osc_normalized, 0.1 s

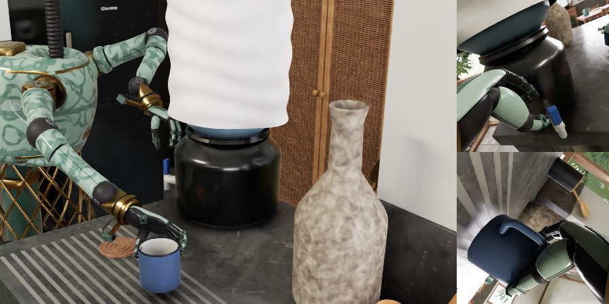R 486 -603 91, 33 -90 -27, 94 34 1, 73, tips 13 -6 105, 17 79 105, 3 80 105. L 381 -104 139, 10 -47 -88, -92 29 -25, 30, tips 13 -18 104, 18 -61 105, 3 -61 105. Camera 784 -1769 735, -13 93 -34, 99 14 1

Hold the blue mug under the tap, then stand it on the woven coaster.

[0.000, 0.000, 0.000, 0.000, 0.000, 0.000, -0.43, 0.000, 0.000, 0.000, 0.000, 0.000, 0.000, 0.000, 0.000, 0.000, 0.000, 0.000, 0.000, 0.000, 0.000, 0.000, 0.25, 0.000, 0.000, 0.000, 0.000, 0.000, 0.000, 0.000, 0.000, 0.000]
